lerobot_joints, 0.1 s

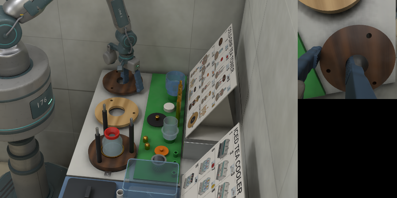R joints -47 54 112 -2 14 -28, 361 355 16, 0 -1 -100, -97 23 -1, 67. Torso joints 238. Base. Camera 1070 -1076 1213, -30 72 -63, 92 40 2
{"j1.pos": -47.3, "j2.pos": 54.3, "j3.pos": 111.5, "j4.pos": -2.0, "j5.pos": 14.2, "j6.pos": -27.7, "grip.pos": 74, "t1.pos": 238.2, "forward.pos": 0.0, "left.pos": 0.0, "turn_left.pos": 0.0}

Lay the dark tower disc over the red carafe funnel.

{"j1.pos": -46.9, "j2.pos": 51.2, "j3.pos": 113.0, "j4.pos": -1.2, "j5.pos": 15.8, "j6.pos": -28.9, "grip.pos": 64, "t1.pos": 238.2, "forward.pos": 0.0, "left.pos": 0.1, "turn_left.pos": 0.0}
